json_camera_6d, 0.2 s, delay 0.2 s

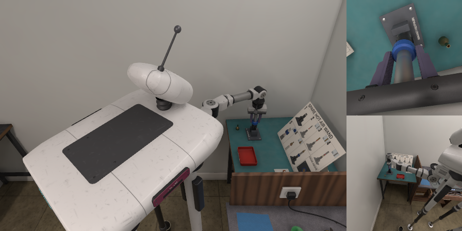R 549 33 1526, 10 78 62, -98 -4 21, 39. Base. Camera 1154, -11 -78 -62
{"arm": {"position": [0.549, 0.033, 1.526], "rotation": [-0.186, 0.626, -0.758, -0.977, -0.037, 0.210], "gripper": 0.039}, "base": [0.000, 0.000, 0.000]}

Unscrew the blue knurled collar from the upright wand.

{"arm": {"position": [0.550, 0.034, 1.526], "rotation": [0.709, 0.375, -0.597, -0.697, 0.500, -0.514], "gripper": 0.029}, "base": [0.000, 0.000, 0.000]}
